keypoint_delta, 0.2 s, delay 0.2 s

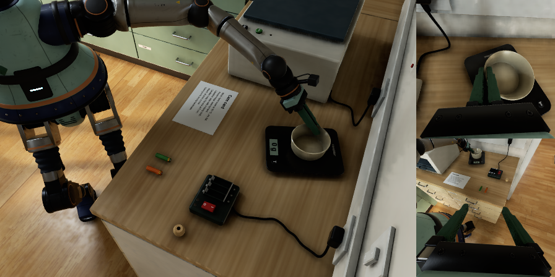R -491 504 552, 76 65 -4, -14 10 -99, 80. L 302 779 637, 59 71 -39, -42 -14 -90, 6. Camera 1654, -2 79 62, 100 2 0

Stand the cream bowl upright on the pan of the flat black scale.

R500500500 L500508500503500504498498494
